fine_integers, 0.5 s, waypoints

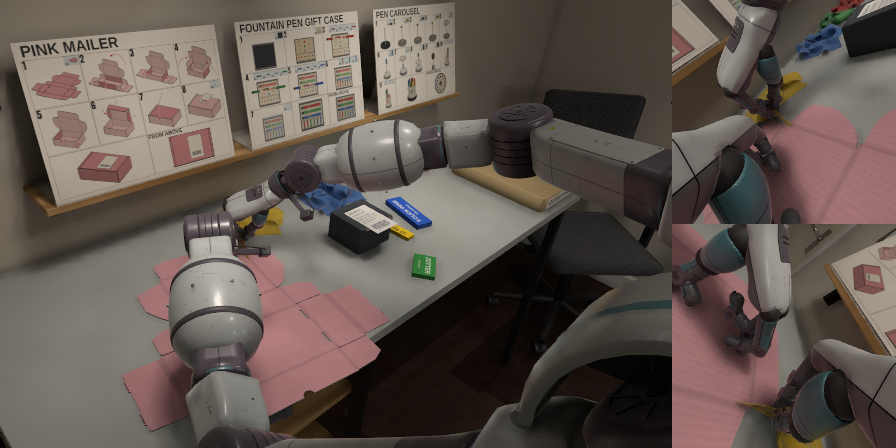R 974 -150 40, 35 -15 -92, 55 83 7, 0, tips 23 52 154, 30 69 156, 6 60 155. L 875 -27 3, 3 -2 -100, -79 61 -3, 35, tips 28 -18 133, 25 -92 135, 8 -54 93. Base. Camera 109 525 763, 55 -65 -52, -72 -69 10
97423,-14966,4040,8060,26316,-657,0,2287,5175,15355,3039,6906,15627,629,6042,15494,87535,-2687,299,-13821,28025,-481,3476,2791,-1820,13261,2452,-9228,13526,849,-5443,9330,0,0,0

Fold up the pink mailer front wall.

97435,-19740,4906,11532,26114,-605,0,2356,7184,14546,2932,5089,14921,650,5446,15131,87358,-2546,-1417,-13827,27981,-614,3902,2918,-1304,13235,2450,-9238,13550,849,-5446,9384,-2,-7,-3
